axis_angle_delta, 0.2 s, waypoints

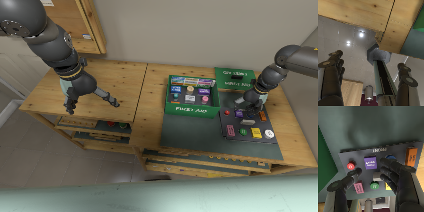R 491 -453 935, -3 0 -100, -20 -98 1, 44, tips 0 -31 145, 23 30 146, 0 30 147, -23 30 147. L 408 209 1142, 0 0 -100, 0 -100 0, 126, tips 0 76 145, 23 -74 147, 0 -74 147, -23 -74 147. Base. Camera 125 -4 1547, 55 -2 -83, -4 -100 0

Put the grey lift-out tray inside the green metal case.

right position: -0.2 -0.1 0.2; rotation: -0.02 0.00 -1.00 13.4; gripper: 4.4; thumb: 0.0 0.0 -0.1; index: 0.0 0.0 0.0; middle: 0.0 0.0 0.0; ring: 0.0 -0.1 0.0
left position: 0.0 0.0 0.0
base: 0.0 0.0 0.0
